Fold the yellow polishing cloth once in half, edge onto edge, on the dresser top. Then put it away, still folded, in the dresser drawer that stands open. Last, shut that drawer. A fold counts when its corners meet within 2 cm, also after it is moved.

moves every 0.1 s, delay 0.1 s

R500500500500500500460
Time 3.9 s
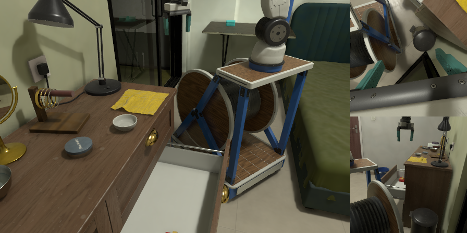C532 R502568547500600500417500444110

R498501498500501500460
R494503496500503500460
R488505491500506500500
R481508486500509500460
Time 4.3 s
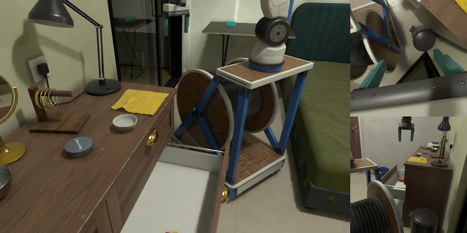C532 R500569544500600500414500448071

R473512481500512500460
R468515476500515500462
R466515474500516500500
R465515474500516501500
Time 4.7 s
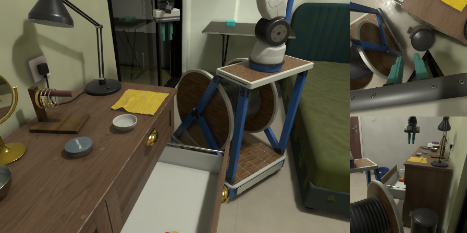C532 R486575534501600501405501468023

R465516475500516501500
R466515474499516500500
R466515474499517500500
R465515475500517501500
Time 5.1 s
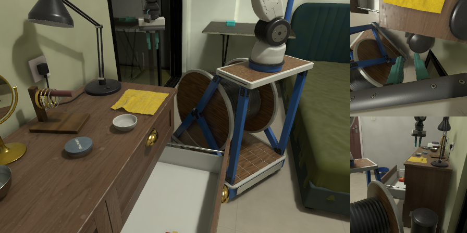C532 R471582522501600500400501493023

R465516475500516501500
R466516475500516500500
R468514476500515500500
R473512480499513501500
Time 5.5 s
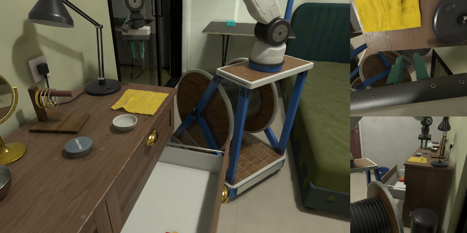C532 R456589511501600501402501518023

R480509485499509501500
R487505490500506500500
R493502495
hold
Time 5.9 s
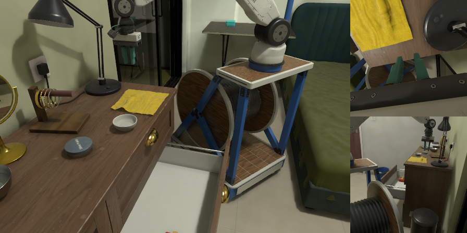C532 R449592506501600500404501528023

R500500500
hold
hold
R500502498
R499505495
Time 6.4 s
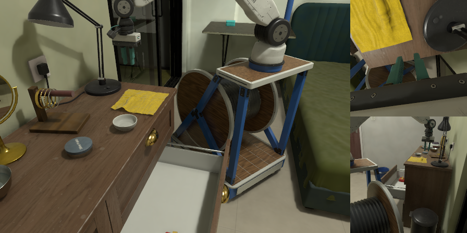C532 R449592506500600500404500528023

R497511488500499500500
R495519482500498500500
R494527475500497500500
R493531469500496500500
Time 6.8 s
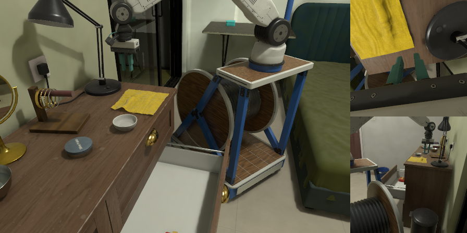C532 R447600498500600500403500525023

R492532467500496500500
R492531469499496501500
R493528474499496501500
R495523482500497500500
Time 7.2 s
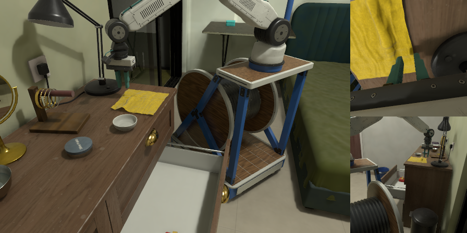C532 R444614484500600500402500519023

R497519489
R499515494
R500512497
R500510499
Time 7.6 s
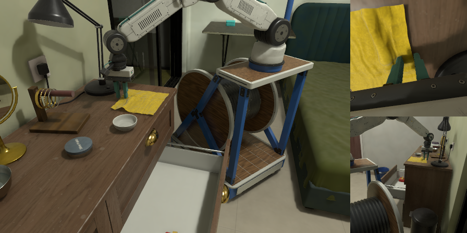C532 R443621481500600500402500518023

R500508500
hold
hold
R500502500500500500490
R500502500500500500490
R500502500500500500490
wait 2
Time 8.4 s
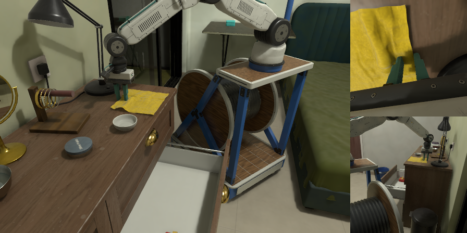C532 R443623480500600500402500518023

R500502500500500500490
R501502500500500500493
R501502501500500500493
R500502501500500500493
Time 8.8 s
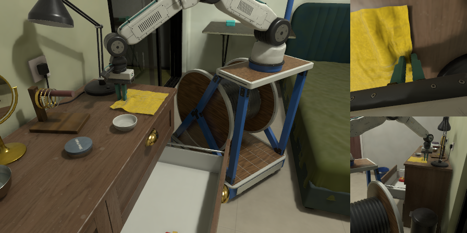C532 R443623481500600500402500518013

hold
R501502500500500500495
hold
hold
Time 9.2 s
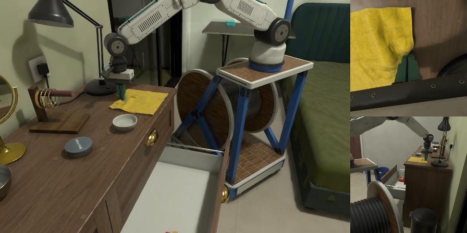C532 R443623481499600500402499518002

R500499501
R500496501
R499494502500503499500
R498493502500505500500
R498496501500506500500
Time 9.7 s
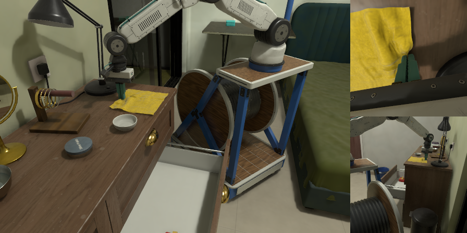C532 R443621481500600500402500521002

R499498501500506500500
hold
R500499500
hold
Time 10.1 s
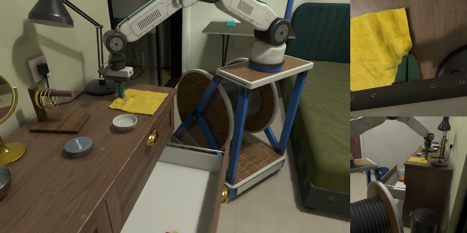C532 R442620481500600500404500527002

hold
R501500500501501504500
R501499500503501509500
R502498500504500513500
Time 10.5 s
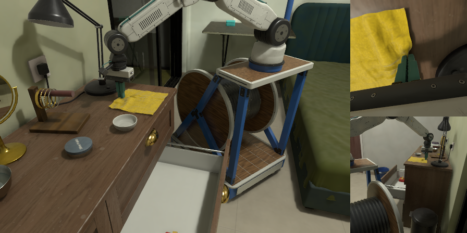C532 R443620481494600502404493527002

R503498499505500515500
R504498499505500516500
R504497499505500517500
R504497499505500517500
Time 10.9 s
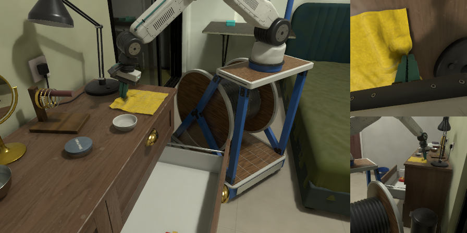C532 R444620481469595509409468526002

R503497499505500516500
R503496499505500516500
R504496500505500516500
R503496499505500516500
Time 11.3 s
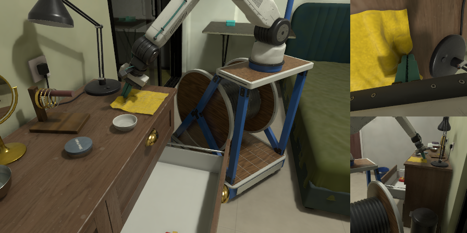C532 R446618481447584515420445523002

R503496499505500516500
R504496499505500517500
R505495499505500517500
R505494498505500517500
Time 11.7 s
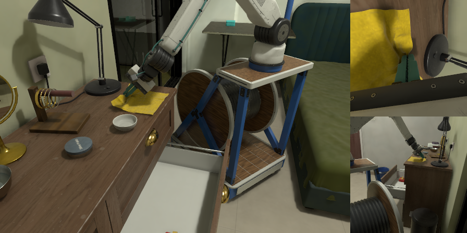C532 R448616480428567520436426518002

R506493498505500517500
R507493498505500516500
R509494497504500515500
R514495495503500512500
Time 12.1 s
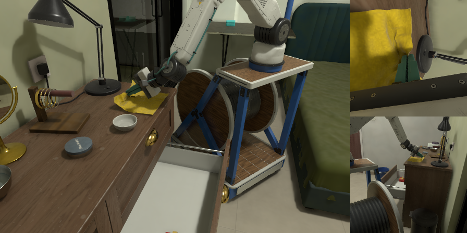C532 R451614479415546524456411512002

R517496494502500507500
R516497496501501503500
R511499498
R506500499500500501500
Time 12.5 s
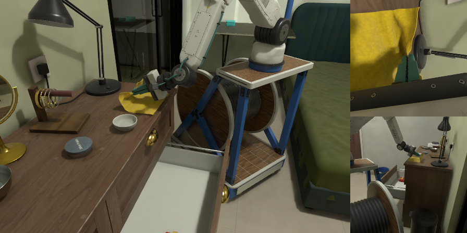C532 R458613477412540525462408511002

hold
hold
hold
hold
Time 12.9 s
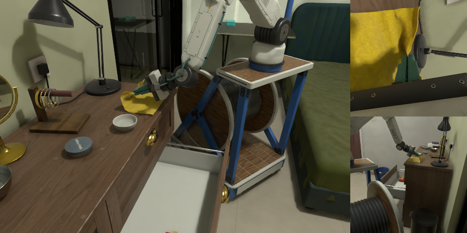C532 R458613477411539525462408511002

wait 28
R504500499
R509500497501500501500
R517500495
R524501493500500501500
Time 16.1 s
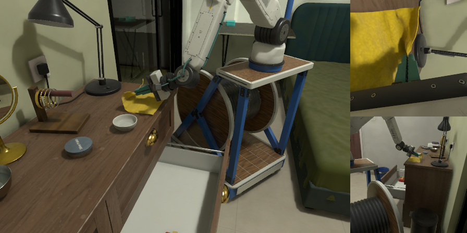C532 R461613476411538525463408510002

R527502492500500501500
R528504492
R528505492
R528507492500500499500
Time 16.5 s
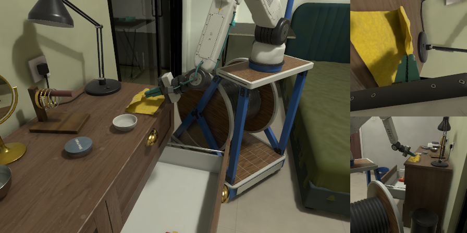C532 R473614473411538525464407510002

R526508492500500497500
R524509493499500497500
R517508495499500497500
R510505497
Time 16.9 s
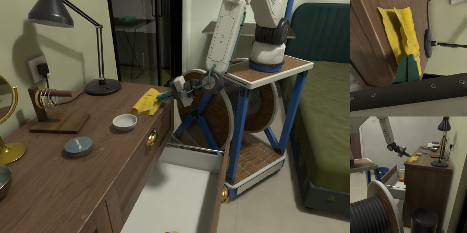C532 R484618469412541524461409511002

R505502498
hold
hold
hold
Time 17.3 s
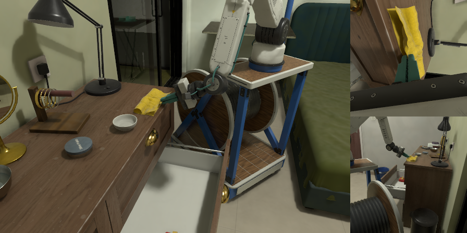C532 R486619469413542525459409511002

R500500500500500500511
hold
hold
hold
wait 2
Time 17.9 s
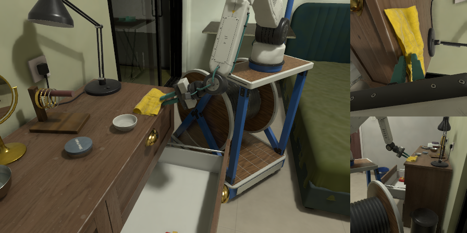C532 R486619469413542525459409511013

R500499501
R503496500
R506493498
R506490500498500496500
R503488503497501492500
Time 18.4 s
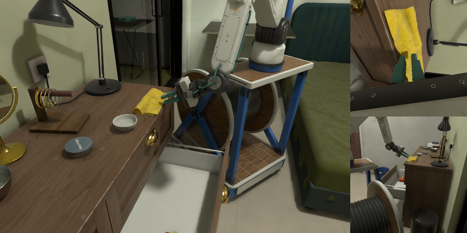C532 R488616469414545524457411512013

R499488507497501488500
R495491510496500484500
R493491511495500483500
R492491511495500483500
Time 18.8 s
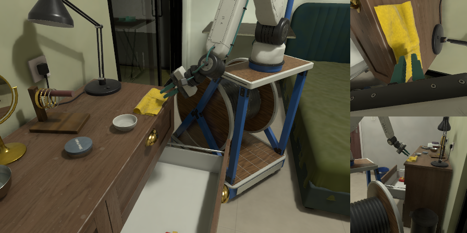C532 R486611473426564521439423517013

R493491511495500482500
R493491511495500482500
R493490511495500483500
R493490511495500483500
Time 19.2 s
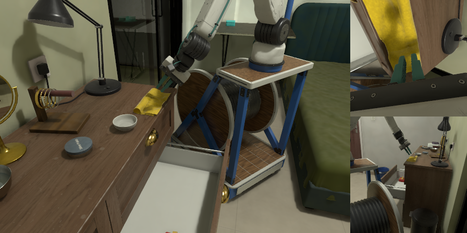C532 R483607477446583516421444522013

R494490511495500483500
R494490510495500483500
R494489510495500483500
R494489510494500482500
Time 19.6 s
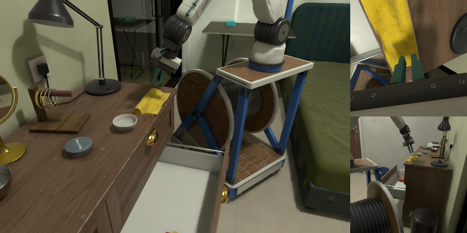C532 R480603482469595509409468526013

R494489510494500482500
R495489510495500483500
R496490508496499486500
R497493506496499489500
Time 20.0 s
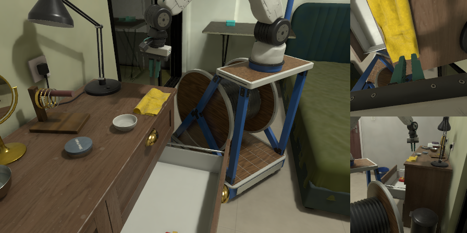C532 R478598486494600502404494527013

R498496503498500493500
hold
hold
hold
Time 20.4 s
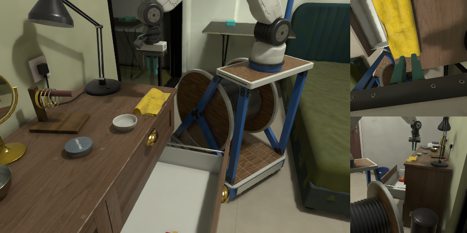C532 R477596487500600500404500527013

R502505502500500500521
R504510503
R506518505
R508526506500499500500
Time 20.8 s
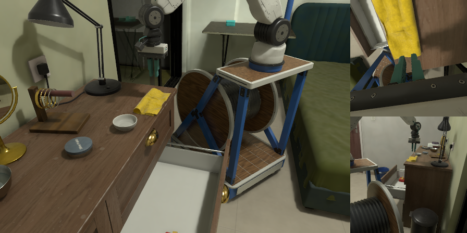C532 R479601488500600500404500527018

R510531507
R511532507500499500500
R508527506
R504521504
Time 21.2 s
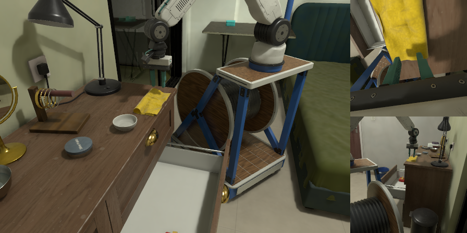C532 R483615491500600500403500525034

R503517502
R502515500
R501513500
R500510500
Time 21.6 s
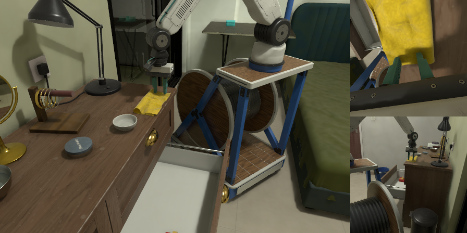C532 R483622492500600500403500525034

R500505500
hold
hold
R500502500500500500490
R500501500500500500490
R500501500500500500490
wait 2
